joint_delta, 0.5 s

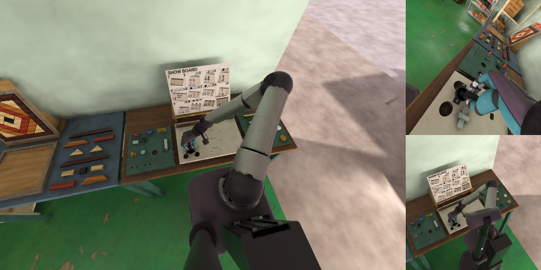R joints 34 70 45 113 -22 18 -78, 390 147 952, -7 0 -100, 0 100 0, 14, tips 15 32 124, 24 61 126, 6 61 125, -10 43 56, -22 42 51. Torso joints 883. Base. Head -12 60. Camera 8 140 1752, 49 -10 -87, -20 -98 0

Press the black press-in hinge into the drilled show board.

R561526483506475515455486t501511497i498494498m500495498r500500500l500500500 B500500500
